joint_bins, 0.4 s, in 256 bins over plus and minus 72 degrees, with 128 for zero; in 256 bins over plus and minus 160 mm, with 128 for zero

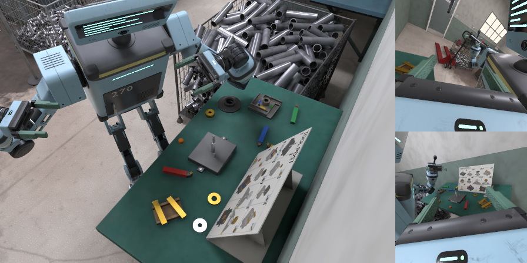R joints 18 45 64 137 -50 77 -19, 293 -332 354, 53 85 -7, 85 -53 1, 110. L joints 65 41 -8 130 -61 64 -2, 369 118 365, -1 -100 -7, -95 -2 32, 110. Torso joints 426. Base. Camera 1048 -258 1003, -55 33 -76, 53 85 -1

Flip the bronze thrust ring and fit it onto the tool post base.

128 128 127 128 128 128 128 255 128 128 128 127 128 128 128 255 128 141 123 123
